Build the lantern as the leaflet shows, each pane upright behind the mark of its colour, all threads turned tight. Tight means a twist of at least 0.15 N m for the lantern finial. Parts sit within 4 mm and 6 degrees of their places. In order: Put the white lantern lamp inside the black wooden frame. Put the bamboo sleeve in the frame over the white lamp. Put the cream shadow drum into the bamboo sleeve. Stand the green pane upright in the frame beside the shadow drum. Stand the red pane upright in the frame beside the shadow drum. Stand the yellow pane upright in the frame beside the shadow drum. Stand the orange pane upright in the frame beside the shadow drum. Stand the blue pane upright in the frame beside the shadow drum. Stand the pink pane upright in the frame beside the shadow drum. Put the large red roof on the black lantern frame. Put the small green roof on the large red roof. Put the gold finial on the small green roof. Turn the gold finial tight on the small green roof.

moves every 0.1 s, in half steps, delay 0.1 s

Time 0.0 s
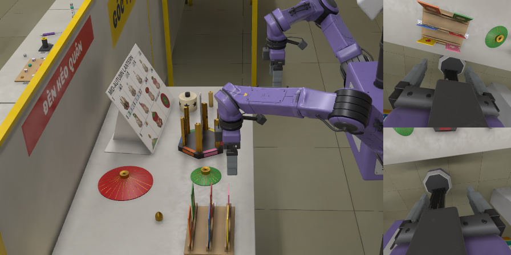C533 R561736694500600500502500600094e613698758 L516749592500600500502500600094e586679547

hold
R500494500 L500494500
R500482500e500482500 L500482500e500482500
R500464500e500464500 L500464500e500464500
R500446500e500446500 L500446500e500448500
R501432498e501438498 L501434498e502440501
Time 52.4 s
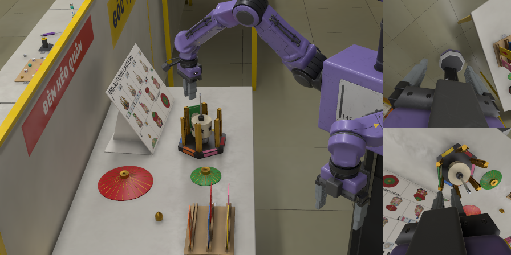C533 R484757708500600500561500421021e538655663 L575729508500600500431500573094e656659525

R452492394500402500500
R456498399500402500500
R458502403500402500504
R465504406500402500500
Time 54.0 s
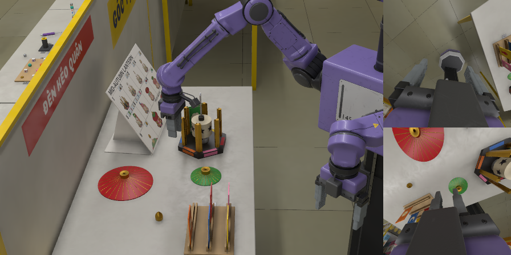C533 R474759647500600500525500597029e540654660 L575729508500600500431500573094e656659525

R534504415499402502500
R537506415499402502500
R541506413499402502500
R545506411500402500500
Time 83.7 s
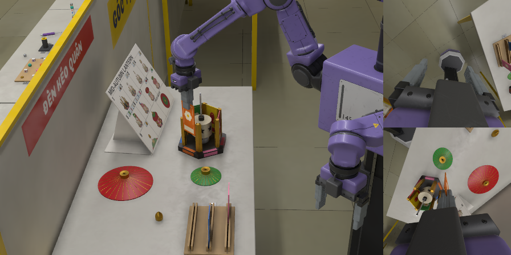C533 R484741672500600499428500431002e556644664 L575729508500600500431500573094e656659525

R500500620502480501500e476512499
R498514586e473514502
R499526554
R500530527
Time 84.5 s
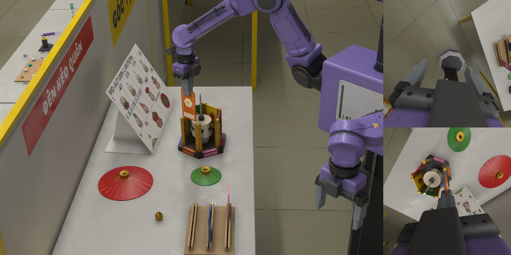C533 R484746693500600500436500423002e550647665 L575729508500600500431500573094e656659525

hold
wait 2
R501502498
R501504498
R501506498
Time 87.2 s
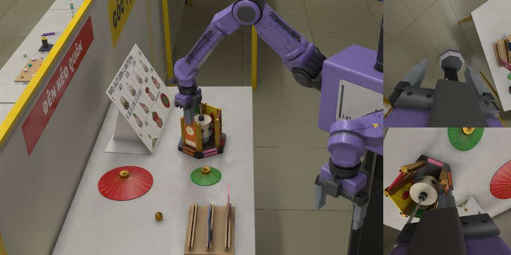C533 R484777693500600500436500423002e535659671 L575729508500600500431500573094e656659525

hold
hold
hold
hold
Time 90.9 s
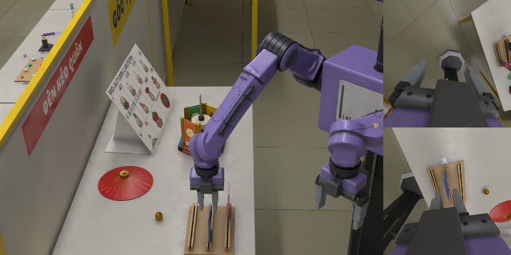C533 R498776571500600500400500508029e551671613 L575729508500600500431500573094e656659525

R500544500
hold
hold
hold
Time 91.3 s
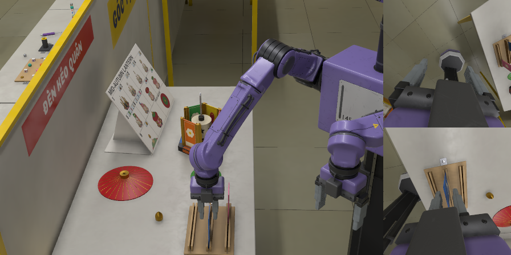C533 R498781571500600500400500508029e550674612 L575729508500600500431500573094e656659525

hold
R500500500500500500471
hold
hold
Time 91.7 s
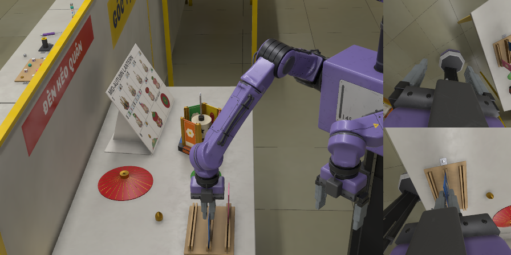C533 R498781571500600500400500508002e550674612 L575729508500600500431500573094e656659525

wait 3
R500480500
R500458503
R498438516
R497430538
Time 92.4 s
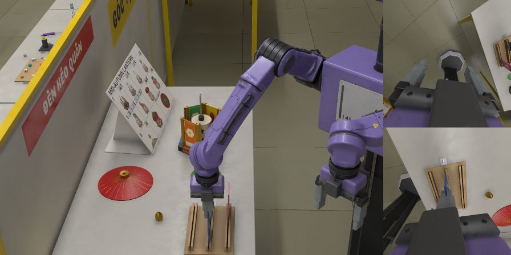C533 R498778571500600500400500508002e551671614 L575729508500600500431500573094e656659525

R491428576
R486432612501502498500e513430562
R480436643e511426576
R478442659501502498500e510430583
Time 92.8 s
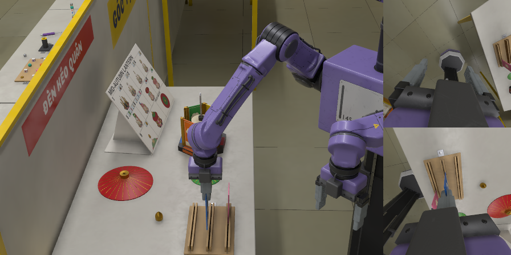C533 R496766583500600500400500509002e553660623 L575729508500600500431500573094e656659525

R477446668501504498500e508436589
R477450670e507446590
R479454672501504498500
R477456673
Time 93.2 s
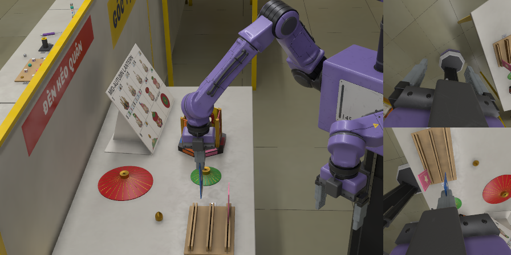C533 R492757610500600499401500511002e554650638 L575729508500600500431500573094e656659525

R477458673502504501500
R476458675502504501500
R476460675502504501500e509480582
R478462676503504500500e506488555
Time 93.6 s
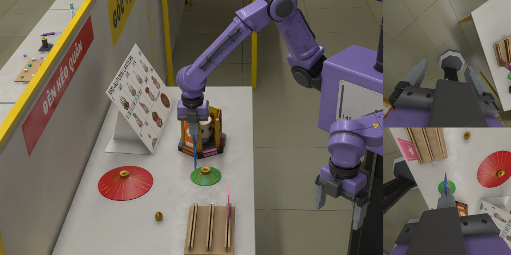C533 R488750638500600499401500513002e555645653 L575729508500600500431500573094e656659525

R478464676503504500500e500496523
R476466675503504500500e490504497
R475466676503504500500e475514486
R475468676503504500500e461522488
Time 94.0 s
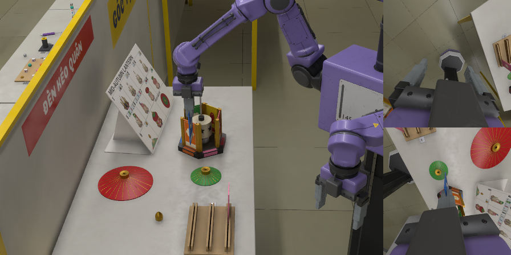C533 R485745666500600499401501515002e554645656 L575729508500600500431500573094e656659525

R476472672502504501500e456522515
R476478665e452524534
R479490647502502501500e452526541
R483500625e455528544
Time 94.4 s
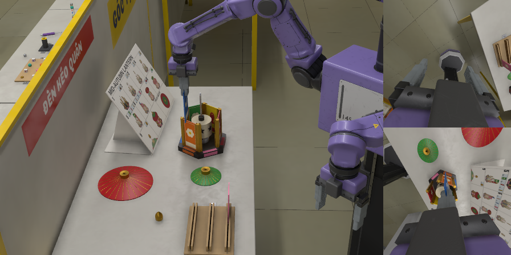C533 R481740693500600499401500517002e547649660 L575729508500600500431500573094e656659525

R488516589
R491528556
R496530529
R498526513
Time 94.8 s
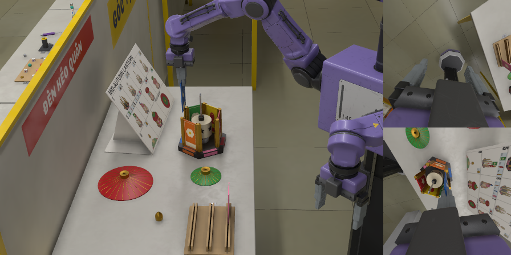C533 R479743707500600499401501517002e542652666 L575729508500600500431500573094e656659525

R499516504
hold
hold
hold
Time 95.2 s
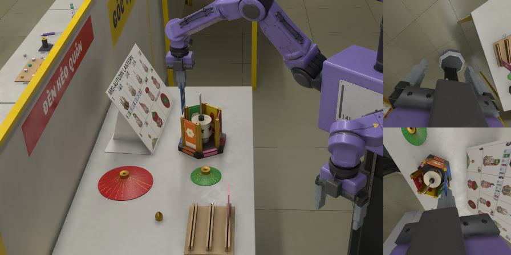C533 R479746708500600500401500517002e541653666 L575729508500600500431500573094e656659525

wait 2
R500502500
R500504500
R500508500
R501510498
R501512498
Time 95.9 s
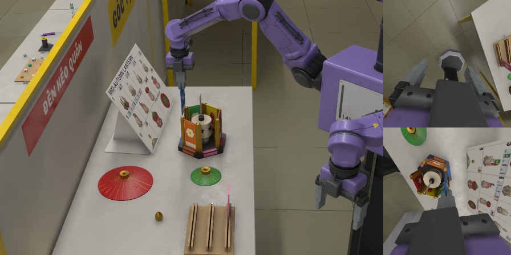C533 R479747708500600500401500517002e540653667 L575729508500600500431500573094e656659525

R500512500
R500512500
R500510500
hold
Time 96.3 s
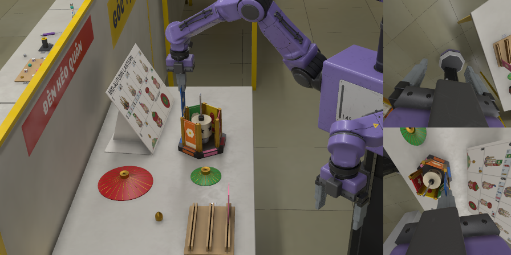C533 R479749708500600500401500517002e540654667 L575729508500600500431500573094e656659525

hold
hold
hold
R500520500
R500542500
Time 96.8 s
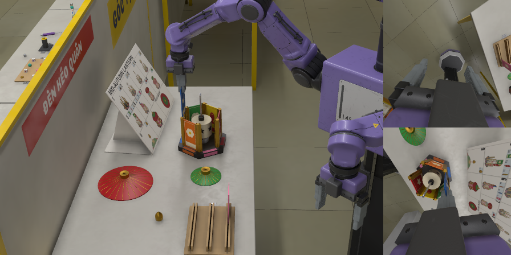C533 R479749708500600500401500517002e539654667 L575729508500600500431500573094e656659525

R500568500
R500580500e468530509
R500588500e464534511
R502588501e464536511
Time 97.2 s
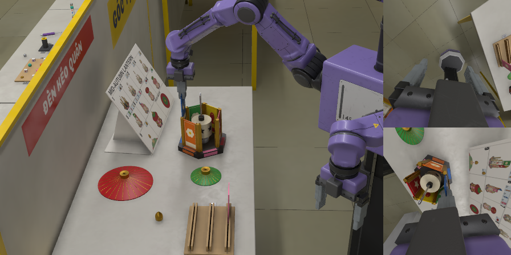C533 R478760708500600500401500517002e535659669 L575729508500600500431500573094e656659525

R502582501
R502574501
R500558500
R500542500
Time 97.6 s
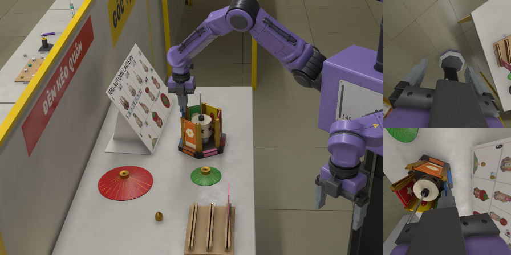C533 R479774708500600500401500517002e530664671 L575729508500600500431500573094e656659525

R501524498
R501510498500500500513
hold
hold
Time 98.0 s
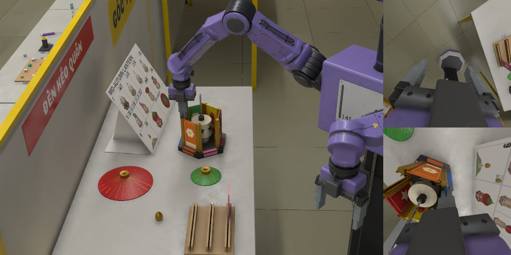C533 R479778708500600500401500517015e528666672 L575729508500600500431500573094e656659525

hold
hold
hold
R502480497
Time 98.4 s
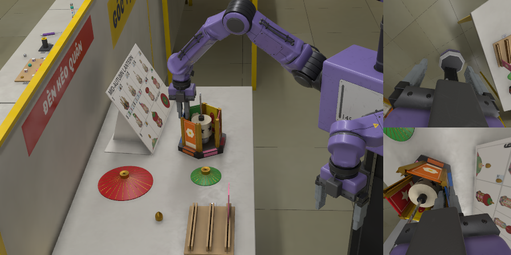C533 R479778708500600500401500517015e528666672 L575729508500600500431500573094e656659525

R504460488500500500504
R513446460
R524446425
R537454385500498500500e549448419
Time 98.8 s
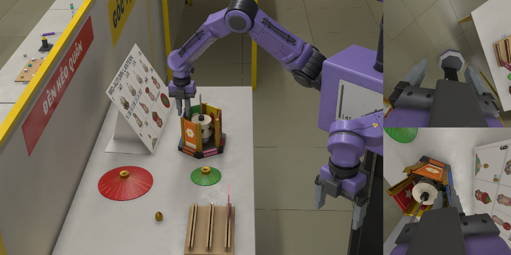C533 R480772705500600500401500517019e533660668 L575729508500600500431500573094e656659525

R545464356500496500506e558450403
R550472340e564456398
R553480332500496500500e570464400
R555486331e574472405
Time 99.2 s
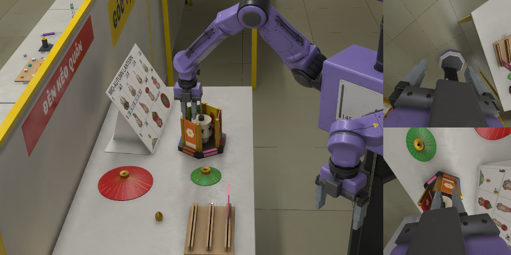C533 R487766682500600500401500515025e543653652 L575729508500600500431500573094e656659525

R556490329498496499504e574480408
R557492328498494499500e575486414
R557494328e577492418
R555496326498494499500e575500424
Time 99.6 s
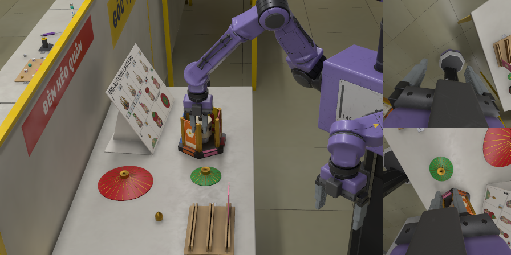C533 R495764655499600501401499513029e555650637 L575729508500600500431500573094e656659525

R556500329e574506428
R556504329498496499500e561506448
R555508331498496499500e542502474
R551512338498496499500e519498492
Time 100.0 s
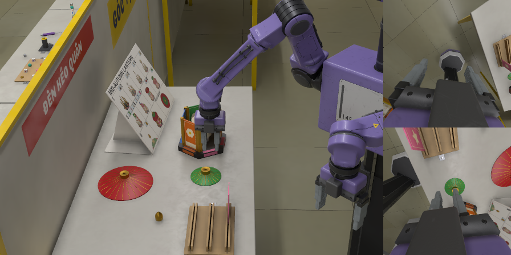C533 R504764627499600501401499511029e566651627 L575729508500600500431500573094e656659525

R546514352e500500500
R538520376e486504499
R530526400496498499500e480512493
R521530433e481516488
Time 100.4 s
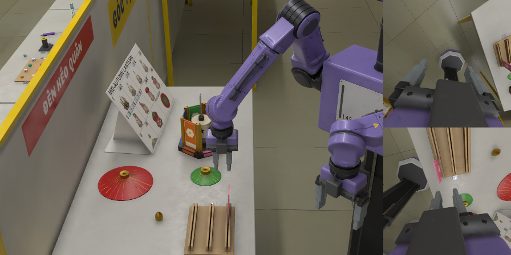C533 R512767604500600501400500509029e566652626 L575729508500600500431500573094e656659525

R513530460e484516485
R507520480e490510490
Re494506495
R500502497500500500500
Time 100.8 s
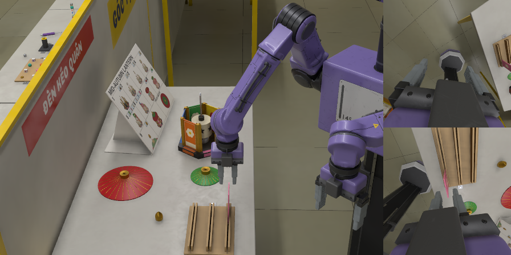C533 R514771598500600500400500508029e564654624 L575729508500600500431500573094e656659525

hold
hold
R500500500
R500514500
R502538501
